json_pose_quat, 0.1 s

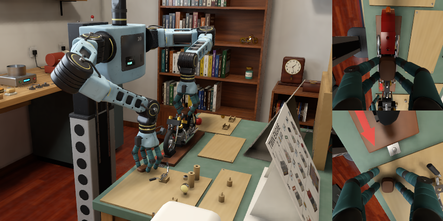R 303 -259 821, 0 0 -100, 94 -35 0, 34, tips 18 -25 131, 19 25 131, -19 25 131, -19 -25 131. L 337 47 949, 0 1 -100, 100 1 0, 27, tips 19 21 130, 19 -22 131, -19 -23 130, -19 21 130. Base. Camera 803 -1242 1370, -38 88 -29, 91 40 2
{"right": {"position": [0.303, -0.259, 0.821], "rotation": [0.001, 0.823, 0.568, -0.001], "gripper": 0.034, "thumb": [0.018, -0.025, 0.131], "index": [0.019, 0.025, 0.131], "middle": [-0.019, 0.025, 0.131], "ring": [-0.019, -0.025, 0.131]}, "left": {"position": [0.337, 0.047, 0.949], "rotation": [0.004, -0.702, -0.712, -0.004], "gripper": 0.027, "thumb": [0.019, 0.021, 0.130], "index": [0.019, -0.022, 0.131], "middle": [-0.019, -0.023, 0.130], "ring": [-0.019, 0.021, 0.130]}, "base": [0.000, 0.000, 0.000]}

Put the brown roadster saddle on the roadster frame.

{"right": {"position": [0.303, -0.259, 0.819], "rotation": [0.002, 0.823, 0.568, -0.001], "gripper": 0.028, "thumb": [0.018, -0.020, 0.131], "index": [0.019, 0.020, 0.131], "middle": [-0.019, 0.020, 0.131], "ring": [-0.019, -0.020, 0.131]}, "left": {"gripper": 0.012, "thumb": [0.019, 0.015, 0.128], "index": [0.019, -0.012, 0.128], "middle": [-0.019, -0.013, 0.128], "ring": [-0.019, 0.010, 0.127]}}
